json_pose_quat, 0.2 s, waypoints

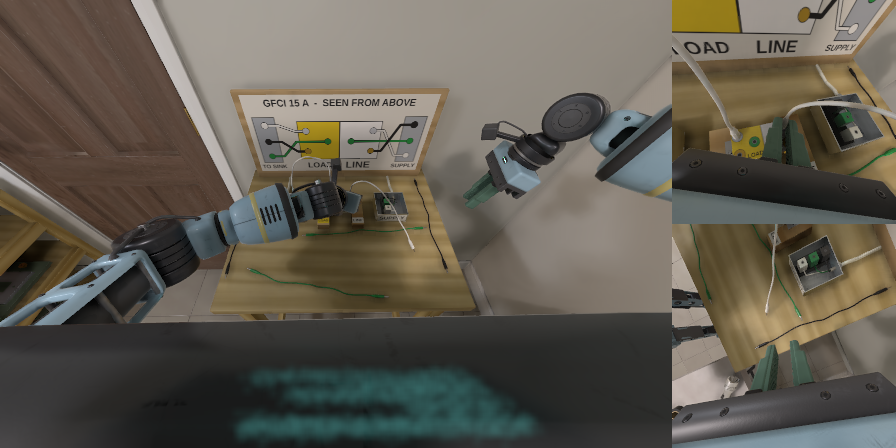R 470 -323 183, 6 33 -94, 98 -21 -2, 18. L 597 -51 70, 70 -33 -64, -43 -90 0, 7. Base. Head -1 52. Camera 111 -1 557, 62 -1 -79, -2 -100 0
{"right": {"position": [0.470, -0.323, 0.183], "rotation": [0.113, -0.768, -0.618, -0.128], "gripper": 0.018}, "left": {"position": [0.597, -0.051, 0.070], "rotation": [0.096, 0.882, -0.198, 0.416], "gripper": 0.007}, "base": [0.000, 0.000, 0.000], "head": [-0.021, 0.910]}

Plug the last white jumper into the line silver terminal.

{"right": {"position": [0.472, -0.324, 0.184], "rotation": [0.113, -0.767, -0.618, -0.129]}, "left": {"position": [0.597, -0.051, 0.067], "rotation": [0.094, 0.886, -0.200, 0.408], "gripper": 0.000}}
